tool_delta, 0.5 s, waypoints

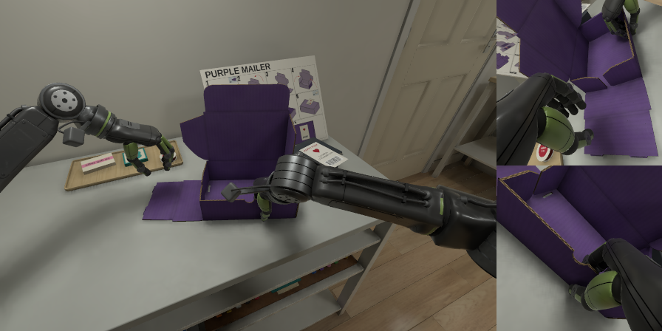R 38 441 381, 1 100 -1, -22 1 98, 0, tips 16 40 124, 21 52 124, 4 50 124, -12 47 122, -27 50 109. L -226 355 454, 11 99 5, -91 12 -40, 30, tips 15 -24 124, 21 -70 126, 4 -69 126, -12 -70 121, -28 -72 109. Base. Head 13 37. Camera 458, 0 61 79, 100 0 0

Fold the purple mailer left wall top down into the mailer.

R500498513502500500501t504533482i498484492m501493496r500498499l500501500 L498500501500500500520t500523502i496474501m501522474r501522483l504517493 B500500500 E500500
